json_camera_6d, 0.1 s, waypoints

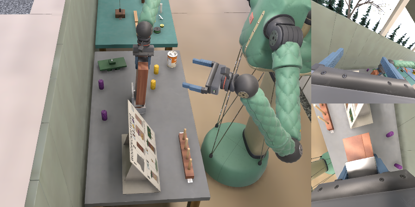R -72 -202 1863, -7 87 49, -99 -1 -11, 54. L 133 -115 1281, -92 -25 29, 37 -80 48, 110. Camera 1527, 4 -69 -72
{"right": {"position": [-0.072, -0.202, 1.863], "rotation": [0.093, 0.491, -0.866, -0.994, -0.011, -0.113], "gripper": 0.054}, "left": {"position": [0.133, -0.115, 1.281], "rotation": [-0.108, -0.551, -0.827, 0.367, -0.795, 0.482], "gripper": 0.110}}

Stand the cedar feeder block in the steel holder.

{"right": {"position": [-0.077, -0.203, 1.863], "rotation": [0.109, 0.495, -0.862, -0.992, -0.005, -0.127], "gripper": 0.044}, "left": {"position": [0.133, -0.115, 1.281], "rotation": [-0.107, -0.552, -0.827, 0.368, -0.795, 0.483], "gripper": 0.110}}
